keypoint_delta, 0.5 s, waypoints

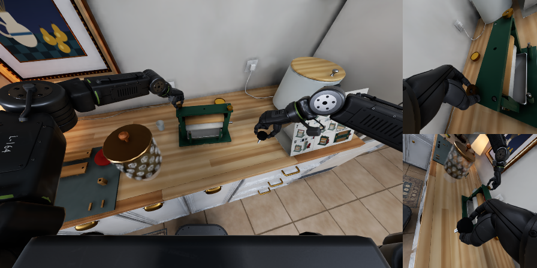R 228 396 307, 0 100 0, -92 0 40, 18, tips 13 18 104, 13 59 106, 6 38 53, -9 36 47, -19 35 43. L -114 446 527, -1 100 1, -57 0 -82, 10, tips 16 -25 104, 12 -58 105, 5 -38 53, -9 -36 47, -18 -35 43. Base. Head 0 52. Camera 662, 0 79 61, 100 0 0

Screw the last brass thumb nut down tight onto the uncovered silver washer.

R422500581486500502513500490t501514497i502486496m500500501r500499500l500500500 L500500501501499493499500506t500504500i500497500m500500500r500501500l500500500 B500500500
